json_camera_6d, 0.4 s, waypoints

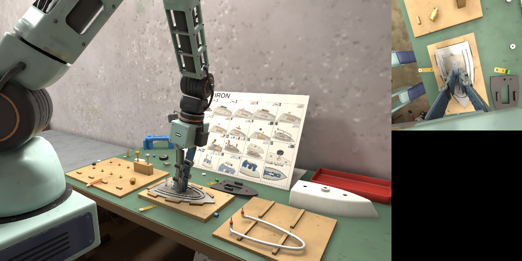R -41 147 771, -16 95 28, 58 -14 80, 12. Base. Camera 1204, -2 -97 -23
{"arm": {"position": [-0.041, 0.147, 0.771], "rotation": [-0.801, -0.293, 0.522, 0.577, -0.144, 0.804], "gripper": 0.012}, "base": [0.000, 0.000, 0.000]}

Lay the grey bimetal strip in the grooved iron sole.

{"arm": {"position": [-0.041, 0.147, 0.772], "rotation": [-0.799, -0.289, 0.527, 0.581, -0.149, 0.800], "gripper": 0.027}, "base": [0.000, 0.000, 0.000]}
